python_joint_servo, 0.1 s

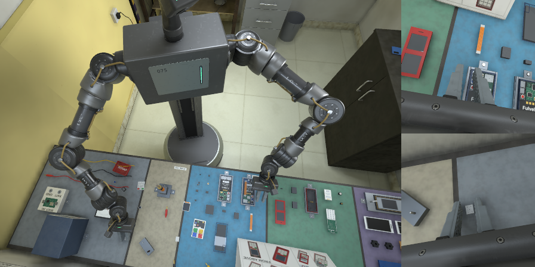R joints 55 43 -95 72 -13 -36 -70, 654 -410 17, 65 -15 -74, -23 -97 0, 21. L joints 77 45 -123 98 -12 -31 -72, 594 281 85, 59 -19 -79, -31 -95 0, 17. Torso joints 857. Base. Camera 644 2 1113, -40 5 -91, 17 98 -3
right.servo_j([0.957, 0.757, -1.657, 1.261, -0.230, -0.633, -1.221])
right.gripper.move(0.021)
left.servo_j([1.349, 0.779, -2.141, 1.708, -0.211, -0.539, -1.265])
left.gripper.move(0.017)
torso.move(0.857)
base.move(0.000, 0.000, 0.000)

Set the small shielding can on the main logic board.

right.servo_j([0.956, 0.754, -1.658, 1.252, -0.224, -0.625, -1.225])
left.servo_j([1.348, 0.779, -2.141, 1.706, -0.211, -0.537, -1.265])
